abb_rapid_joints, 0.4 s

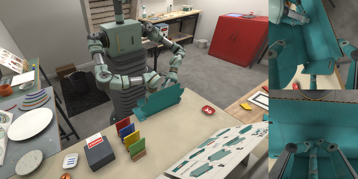R joints 73 17 -92 91 103 -100 47, 482 -33 876, 1 0 -100, 50 86 1, 0, tips 0 -6 145, 5 2 145, -5 2 145. L joints 30 50 -49 122 72 -59 69, 460 124 919, 42 -62 -67, -89 -11 -45, 121, tips 0 70 147, 59 -34 147, -59 -34 147. Torso joints 434. Base. Camera 987 -421 1549, -69 35 -63, 50 86 -7
T_ROB_R: MoveAbsJ [72.8,17.0,-91.9,91.5,103.4,-100.3,47.0], vmax, fine, tool0;
T_ROB_R: g_MoveTo 0.0;
T_ROB_R: Set_thumb [0.0,-6.3,144.5];
T_ROB_R: Set_index [5.2,1.9,144.8];
T_ROB_R: Set_middle [-4.5,2.3,144.9];
T_ROB_L: MoveAbsJ [30.3,50.4,-48.9,122.3,71.6,-59.2,68.7], vmax, fine, tool0;
T_ROB_L: g_MoveTo 121.3;
T_ROB_L: Set_thumb [0.0,69.8,146.5];
T_ROB_L: Set_index [59.1,-33.9,146.6];
T_ROB_L: Set_middle [-59.0,-33.9,147.0];
Set_torso [434.0];
Set_base [0.0,0.0,0.0];

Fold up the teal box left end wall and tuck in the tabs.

T_ROB_R: MoveAbsJ [71.3,16.9,-92.3,90.5,102.3,-99.5,46.0], vmax, fine, tool0;
T_ROB_R: g_MoveTo 37.3;
T_ROB_R: Set_thumb [0.0,18.1,128.0];
T_ROB_R: Set_index [-26.5,-15.4,117.3];
T_ROB_R: Set_middle [27.5,-15.8,116.3];
T_ROB_L: MoveAbsJ [30.2,44.1,-46.2,123.9,62.3,-69.8,96.0], vmax, fine, tool0;
T_ROB_L: g_MoveTo 108.6;
T_ROB_L: Set_thumb [0.0,67.5,146.8];
T_ROB_L: Set_index [58.4,-34.2,146.9];
T_ROB_L: Set_middle [-58.9,-33.9,146.0];
Set_base [0.0,-0.1,0.0];
